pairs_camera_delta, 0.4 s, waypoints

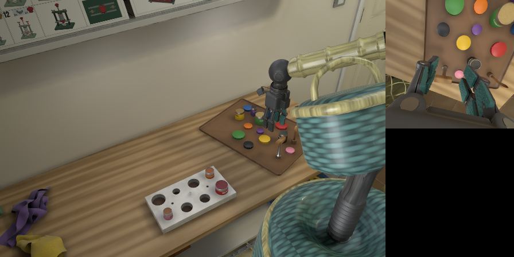R 329 -25 1252, 6 78 62, 80 -41 44, 54. Camera 949, -7 -78 -63

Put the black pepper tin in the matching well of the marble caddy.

position x=+61 y=-4 z=+70 rotation rx=+0.3 ry=+0.3 rz=-0.3
